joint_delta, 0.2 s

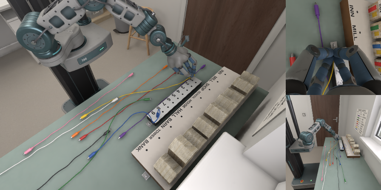R joints 54 -105 56 82 12 4 98, 597 303 796, 54 35 -76, 60 -80 6, 5, tips 0 -11 157, 11 0 158, 0 13 160, -12 0 160. Torso joints 552. Camera 841 -270 1404, -43 41 -80, 74 68 -5

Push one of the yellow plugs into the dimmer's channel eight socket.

R509498504504490480497495t500498499i500500498m500493496r507500496
